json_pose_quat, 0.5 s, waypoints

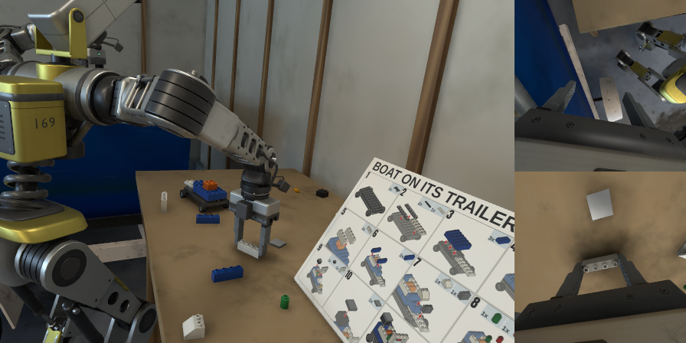R 146 -480 24, 0 0 -100, -21 -98 0, 62. L 310 222 312, 0 0 -100, -91 -42 0, 86. Base. Camera -548 -809 419, 87 41 -27, 45 -89 9
{"right": {"position": [0.146, -0.480, 0.024], "rotation": [0.002, -0.995, 0.103, 0.001], "gripper": 0.062}, "left": {"position": [0.310, 0.222, 0.312], "rotation": [0.000, 0.843, -0.538, 0.001], "gripper": 0.086}, "base": [0.000, 0.000, 0.000]}

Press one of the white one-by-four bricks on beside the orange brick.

{"right": {"position": [0.209, -0.412, 0.079], "rotation": [0.002, -0.995, 0.104, 0.000], "gripper": 0.052}, "left": {"rotation": [0.002, 0.841, -0.541, 0.007]}}
